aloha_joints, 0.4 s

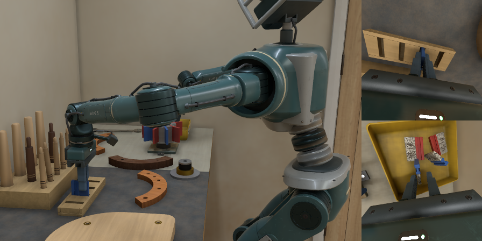R joints 81 43 -92 94 -122 81 28, 561 -255 813, 35 -24 -91, 39 -84 37, 24. L joints 84 74 -97 89 88 -77 -140, 444 461 794, 1 0 -100, -41 91 0, 7. Torso joints 306. Base. Camera -347 1281 1271, 49 -84 -25, -86 -50 1
[1.473, 1.284, -1.697, 1.556, 1.543, -1.343, -2.443, 0.06, 1.415, 0.748, -1.604, 1.636, -2.135, 1.420, 0.488, 0.22, 0.306, 0.000, 0.000, 0.000]

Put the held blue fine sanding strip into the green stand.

[1.473, 1.285, -1.696, 1.556, 1.543, -1.345, -2.443, 0.00, 1.440, 0.756, -1.591, 1.676, -2.115, 1.461, 0.500, 0.22, 0.306, 0.000, 0.000, 0.000]
